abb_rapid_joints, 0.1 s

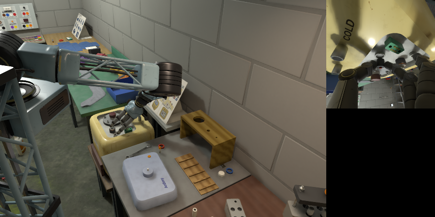R joints 64 100 57 89 -64 41 -156, 681 -146 44, 9 56 -83, -96 27 8, 18, tips 0 -22 176, 30 95 176, 0 19 178, -30 97 176. Torso joints 823. Camera -456 -644 878, 83 19 -52, 23 -97 0
MoveAbsJ [63.6,99.8,56.9,89.3,-64.1,41.2,-156.1], vmax, fine, tool0;
g_MoveTo 17.7;
Set_thumb [0.0,-21.6,175.6];
Set_index [30.3,94.6,176.0];
Set_middle [0.0,19.4,177.6];
Set_ring [-30.3,96.6,176.0];
Set_torso [822.7];

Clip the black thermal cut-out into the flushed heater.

MoveAbsJ [62.8,100.1,56.9,88.1,-63.8,42.1,-157.0], vmax, fine, tool0;
g_MoveTo 3.2;
Set_thumb [0.0,-14.0,172.7];
Set_index [30.3,94.9,176.4];
Set_middle [0.0,8.5,173.6];
Set_ring [-30.3,96.2,176.1];
